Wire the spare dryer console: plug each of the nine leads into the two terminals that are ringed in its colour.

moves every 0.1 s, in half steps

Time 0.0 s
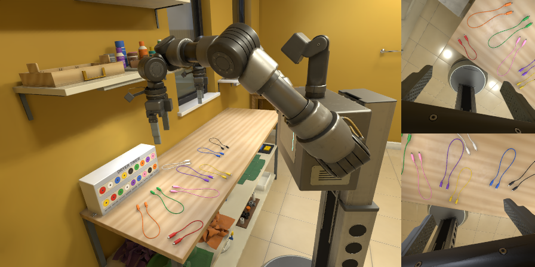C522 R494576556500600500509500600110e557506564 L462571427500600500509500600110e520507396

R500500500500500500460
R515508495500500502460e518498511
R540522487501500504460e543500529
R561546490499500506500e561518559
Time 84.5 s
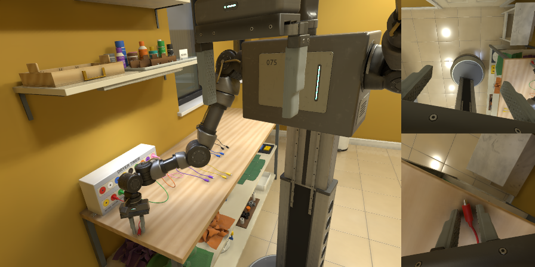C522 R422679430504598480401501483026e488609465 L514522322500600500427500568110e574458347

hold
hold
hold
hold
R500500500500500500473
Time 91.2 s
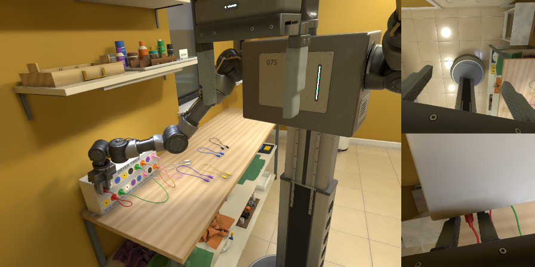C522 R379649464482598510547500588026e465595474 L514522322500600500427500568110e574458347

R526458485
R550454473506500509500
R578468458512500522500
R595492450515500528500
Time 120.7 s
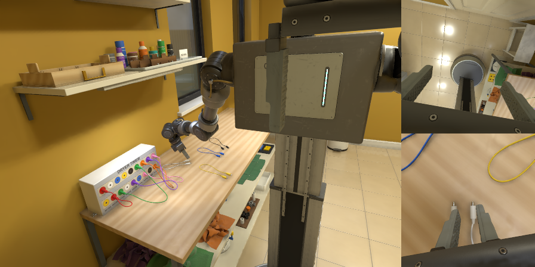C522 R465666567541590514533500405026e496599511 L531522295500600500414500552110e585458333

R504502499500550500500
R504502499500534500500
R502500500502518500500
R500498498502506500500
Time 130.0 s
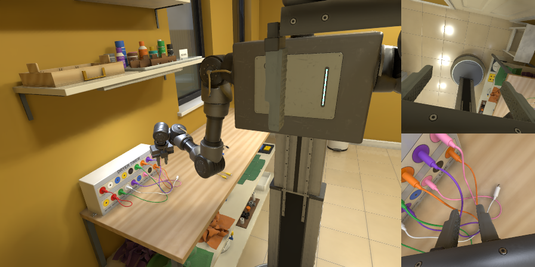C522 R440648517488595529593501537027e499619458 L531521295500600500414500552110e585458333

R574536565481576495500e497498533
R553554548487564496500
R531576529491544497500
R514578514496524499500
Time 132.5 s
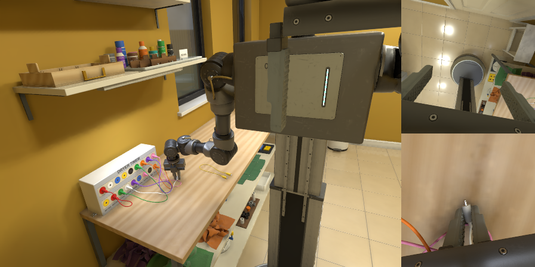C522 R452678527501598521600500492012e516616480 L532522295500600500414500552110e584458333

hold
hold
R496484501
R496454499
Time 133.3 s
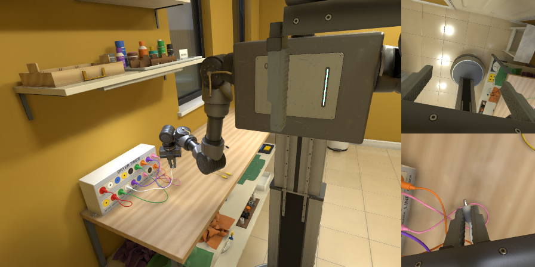C522 R448655523498598521600501505011e501618464 L532522295500600500414500551110e585458333

R440438435502436498500
R429460427500428498500
R429476425500424498500e444486447
R426480421500424500500e444482447
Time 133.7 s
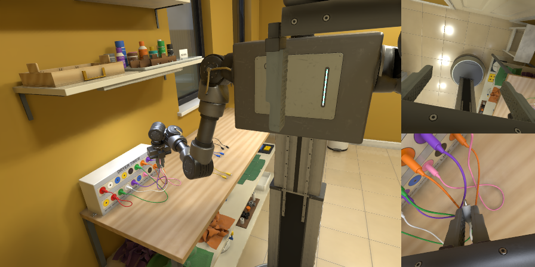C522 R433648508489598518584500555011e488616451 L531521295500600500414500552110e584458333

R421480416500430500500
R418480408498440500500
R415478405498454500500
R413478405500470500500e462482480
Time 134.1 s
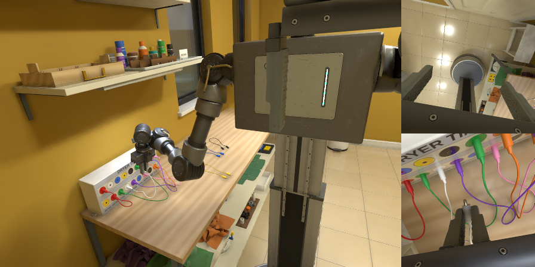C522 R416643489483598512556499583011e479613443 L531522295500600500414500552110e585458333

R413480407500482500500
R412482409498488500500
R410496424498490502500
R414520450498494502500
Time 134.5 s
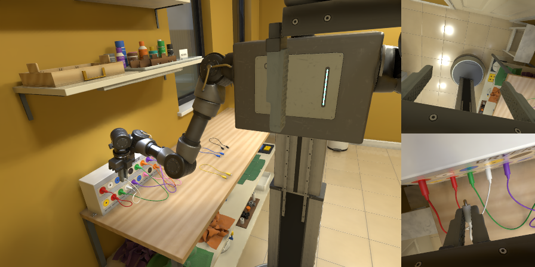C522 R397641472482598511548499588011e471610445 L531522295500600500414500552110e585458333

R431536477498496500500
R451542500
R473532511
R489516510
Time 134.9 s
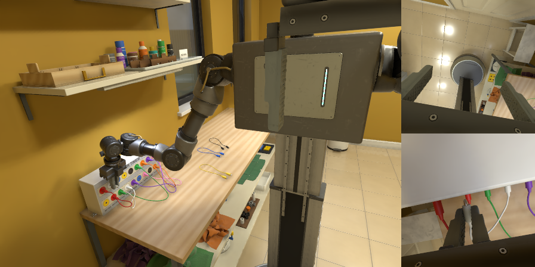C522 R388649472482598510547499588011e467608459 L531521296500600500414500552110e585458333

hold
hold
hold
hold
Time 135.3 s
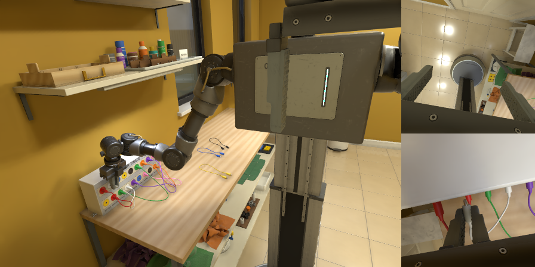C522 R388649472482598510547500588011e467607460 L531522295500600500414500552110e585458333

hold
hold
R502500502
R502500502
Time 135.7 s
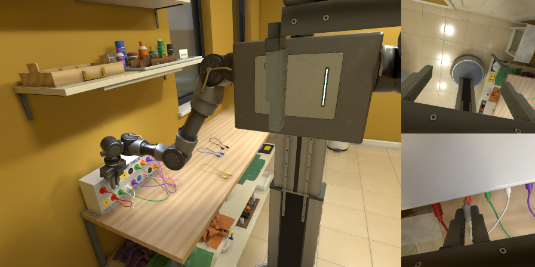C522 R388649472482598510547500588011e467608460 L531521295500600500414500552110e585458333

hold
hold
hold
R494498503
R490498504498502498500
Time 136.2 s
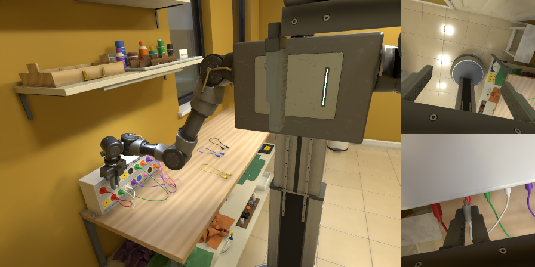C522 R388649472482598510547500588011e467607461 L531521295500600500414500552110e585458333

R488498504
R490500504
R489500506
R489498506
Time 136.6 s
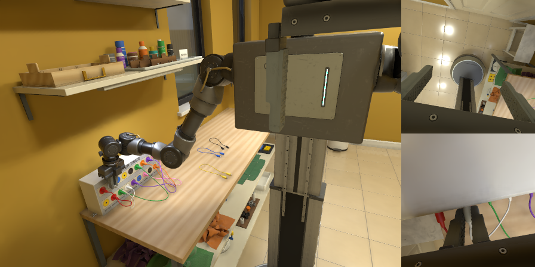C522 R386649473483598509548500588011e465606462 L531522295500600500414500552110e585458333

R487498508
R486498511
R482498511
R478498512
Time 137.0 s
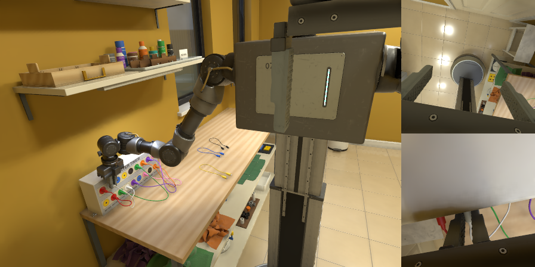C522 R385649474484598508548500588011e463605464 L532522295500600500414500551110e585458333

R480498512
hold
R489498506
R494498503
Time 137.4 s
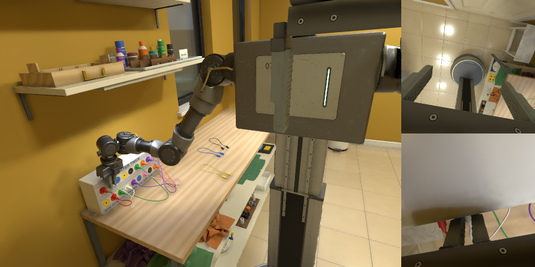C522 R384649474484598509548500588011e462604464 L532522295500600500414500551110e585458333

R498498502
R502498500
hold
hold
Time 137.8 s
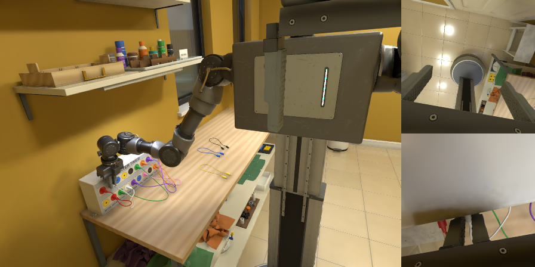C522 R384649474483598509548500588011e464605464 L531522295500600500414500552110e584458333

R504498501
hold
hold
R502498500500500500500
hold
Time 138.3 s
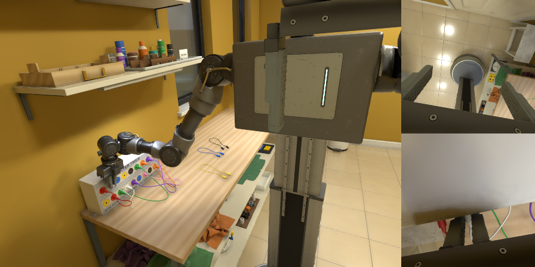C522 R384649474483598509548501588011e464605464 L531522295500600500414500552110e584458333

hold
hold
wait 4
R500500500500500500516
hold
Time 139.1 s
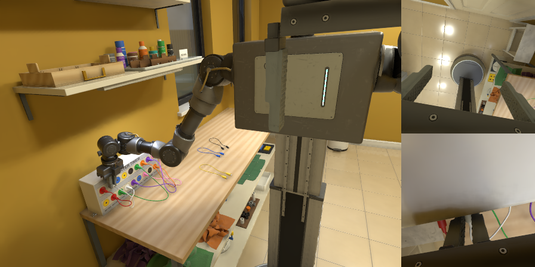C522 R384649474483598509548501588011e464605464 L531522295500600500414500552110e585458333

hold
hold
R504494497
R517470493
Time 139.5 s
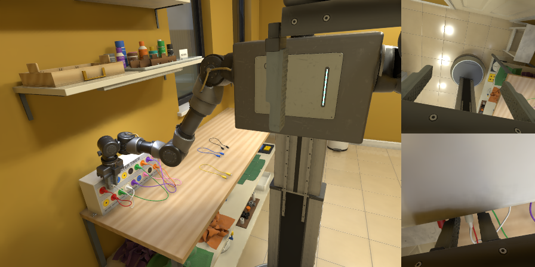C522 R384649474483598509548501588027e464605464 L531521295500600500414500552110e585458333

R535454482503500504500
R565462467511500514500
R589480452516500526500
R595498452519500531500e637556509
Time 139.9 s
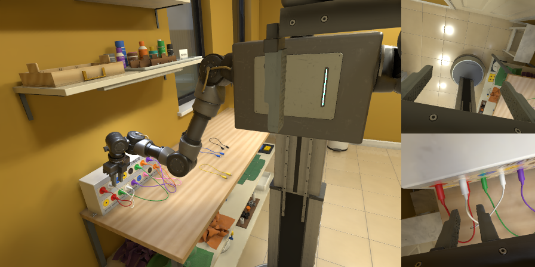C522 R396642468473595515548500588027e476612451 L531522295500600500414500552110e584458333

R584508457515500530500e623538569
R567516466512500522500e592518598
R547516476507500515500e554502594
R524512488503500508500e523498555
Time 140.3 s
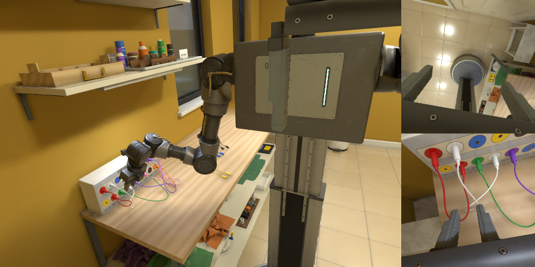C522 R410643461457587524548500588027e495617468 L532521296500600500414500552110e584458333

hold
R501502496
hold
hold
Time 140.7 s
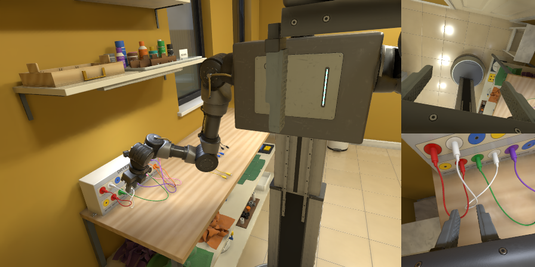C522 R411644460456587524548500588027e496617470 L531522295500600500414500552110e584458333

hold
B499500500
B490500500
B475500500
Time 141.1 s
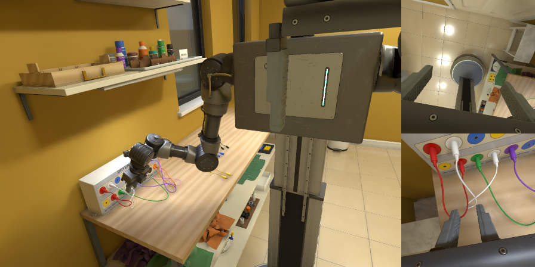C522 R411644460457587524548499588027e497617471 L532522296500600500414500551110e586458334

B461500499
B450500498
B446500498
B446501498
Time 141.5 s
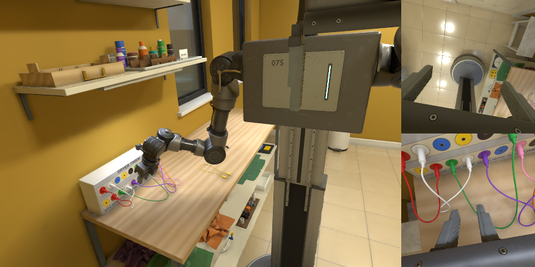C522 R422644478456587524548500588027e507617488 L544521314500600500414500551110e596458351

B452501498
B464500501
B480500502
hold
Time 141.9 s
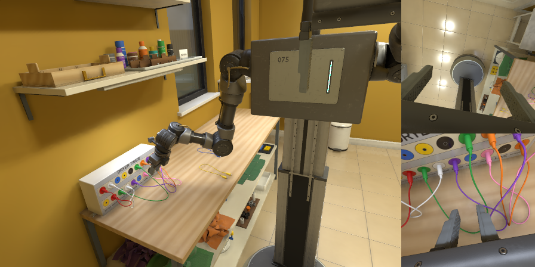C522 R431644493456587524548500588027e516617502 L552521329500600499414500551110e604458365

hold
hold
hold
hold
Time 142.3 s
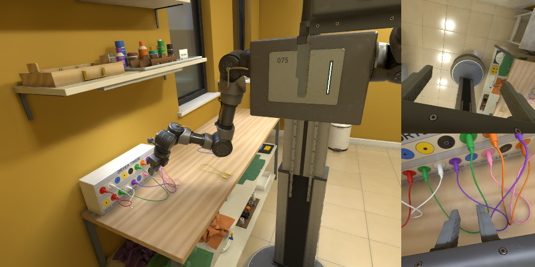C522 R430644491457587524548499588027e515617502 L550522327500600500414500552110e604458365

hold
hold
hold
hold
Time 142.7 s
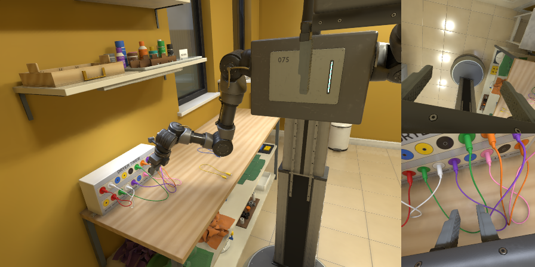C522 R430644492456587524548500588027e515617502 L551521328500600500414500551110e604458365

hold
R519504507500480502500
R539510514500460502500
R560516520500440502500
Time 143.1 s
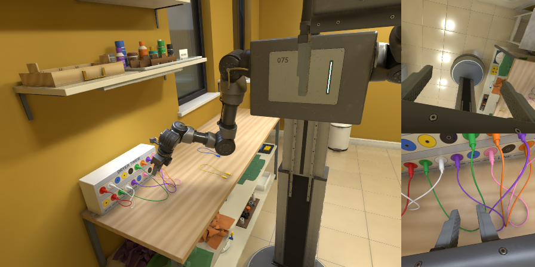C522 R434645493453586518536500593027e521617505 L551522327500600500414500551110e604458365

R571520523501426504500e601466627
R579522525499420504500
R581522525499418504500
R581520523499418504500
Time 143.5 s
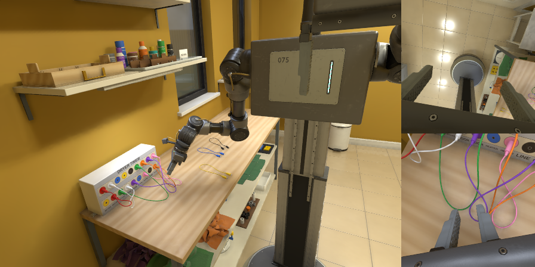C522 R449650497449585490481500598027e542608529 L551521327500600500414500551110e604458365

R581522523497420505500
R583522523497420505500
R585522524497420505500
R588522526496420503500
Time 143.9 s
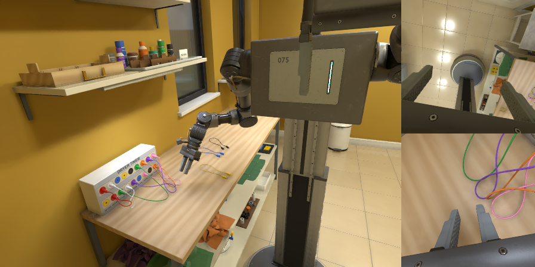C522 R467654502460583462430500572027e554596544 L551522327500600500414500551110e604458365

R588522528496420503500
R588522528496420501500
R588522528496420501500e470456548
R590522529496420501500e461460543
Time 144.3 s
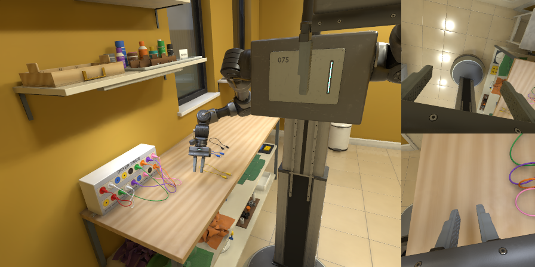C522 R485659508487582444402500522027e551586556 L551521328500600500414500551110e604458365

R592520531496420501500e447452549
R593522533496420499500e435448549
R589522536498420498500e428452543
R583520535498426498500e432462530
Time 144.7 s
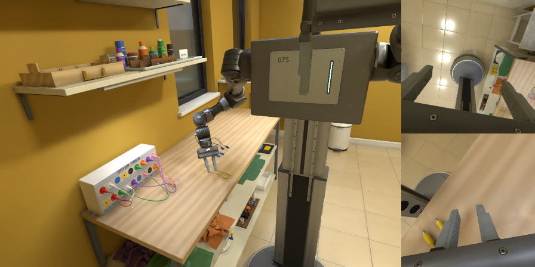C522 R504663515521580444406500465027e539576565 L551521327500600500414500551110e604458365

R574516532498434498500e433464523
R557512527498448498500e446472515
R540510520500462500500
R522506510500480500500
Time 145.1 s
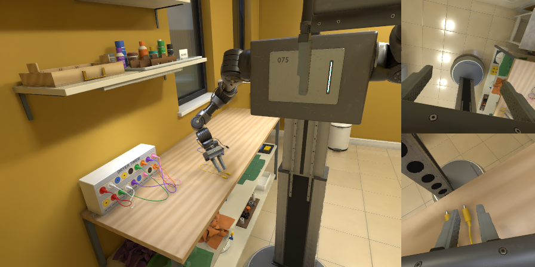C522 R517666520542579455427500432027e529570569 L551522327500600500414500551110e604458365

R509500503
hold
R500500500
hold
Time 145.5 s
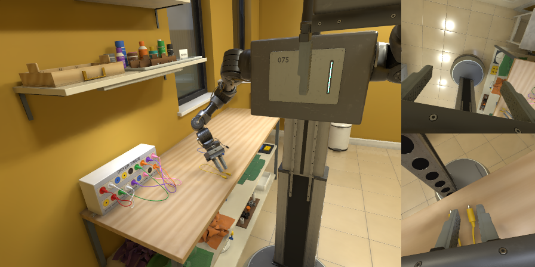C522 R518666521543579456429500429027e528570569 L551521327500600500414500551110e604458365

R500508500500498500500
R502522498500494500500
R502536498502492500500
R500544498502492500500
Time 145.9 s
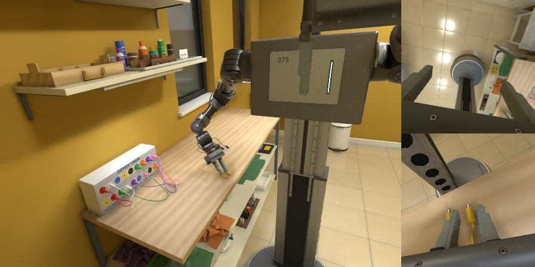C522 R518672521545579458432500427027e526573567 L551521327500600500414500551110e604458365

R500542500
R500532500500498500500
R502518500
R500506500
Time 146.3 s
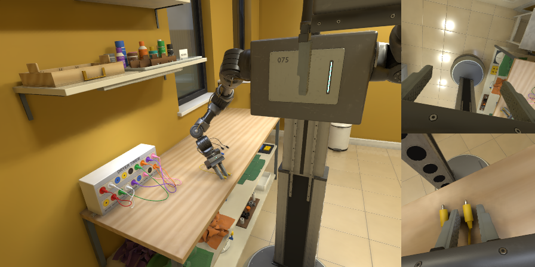C522 R518677521546579459433500426027e523577564 L551521327500600500414500551110e604458365

hold
hold
hold
R502502500500500500473
hold
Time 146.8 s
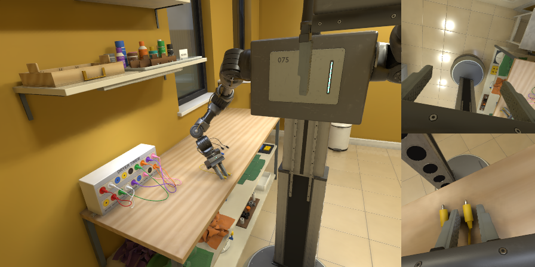C522 R518677521546579459433500426026e523577564 L551522327500600500414500551110e604458365

hold
hold
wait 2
R500498498
R495470495500502500500
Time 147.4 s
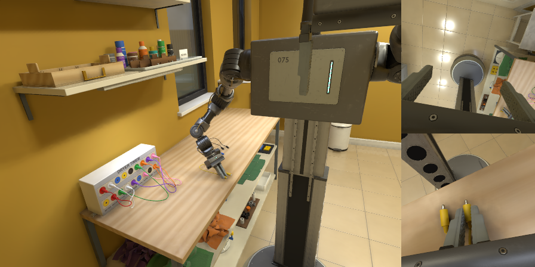C522 R518677521546579459433500426011e523577564 L551522327500600500414500551110e604458365

R484440489500508500500
R450434466498528500500
R415444439498548500500
R392458425500558500500e510522488
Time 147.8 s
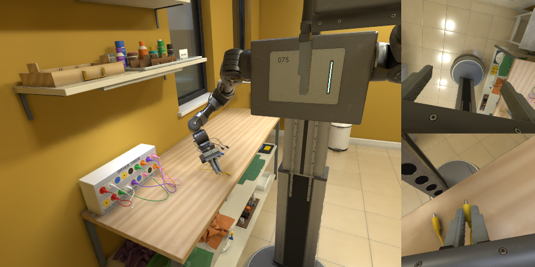C522 R509666514537579451421500439011e525573567 L551521327500600500414500551110e604458365

R383470418500562500500e510538478
R381476419498564500500e507546470
R381478421498566500500
R381478423498566500500
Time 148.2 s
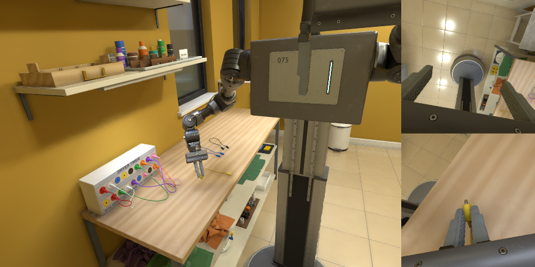C522 R484660497512579440402500480011e526581561 L551521327500600500414500551110e604458365

R383478422500564500500
R382476425500564500500
R382478425500564500500
R382478427500566500500e476562431
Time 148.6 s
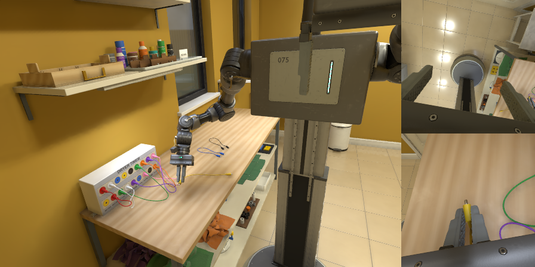C522 R459655481484579441403500526011e523592552 L551521327500600500414500551110e604458365

R382478429500564500500
R383478430500564502500
R385478432500564502500
R387478432500568500500
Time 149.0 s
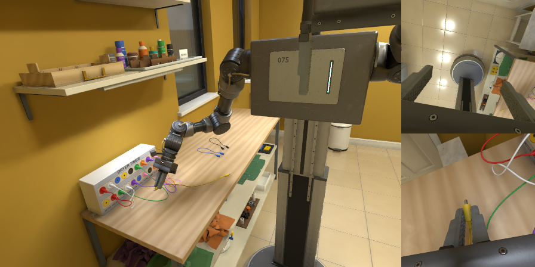C522 R435651467459579454425500567011e514604535 L551521327500600500414500551110e604458365

R387478434500570500500
R399480442502574500500
R417484453502574500500e448512422
R435486464502576500500e421484463
